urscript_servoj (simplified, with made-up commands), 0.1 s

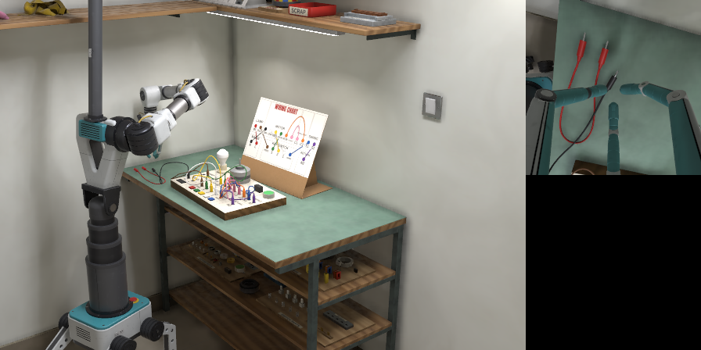R joints 112 -4 -110 72 -68 77 -76, 508 193 897, 0 0 -100, 83 -56 0, 22, tips 0 -17 200, 15 9 200, -15 9 200. Torso joints 275. Base. Camera -1764 -2046 1935, 77 54 -34, 58 -82 0
servoj([1.9620, -0.0662, -1.9117, 1.2551, -1.1785, 1.3357, -1.3248])
rq_move(223)
set_thumb([0.000, -0.017, 0.200])
set_index([0.015, 0.009, 0.200])
set_middle([-0.015, 0.009, 0.200])
set_torso([0.275])
set_base([0.000, 0.000, 0.0000])

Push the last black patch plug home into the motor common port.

servoj([1.9577, -0.0651, -1.9146, 1.2587, -1.1834, 1.3286, -1.3226])
set_index([0.016, 0.009, 0.200])
set_base([0.000, 0.000, -0.0001])
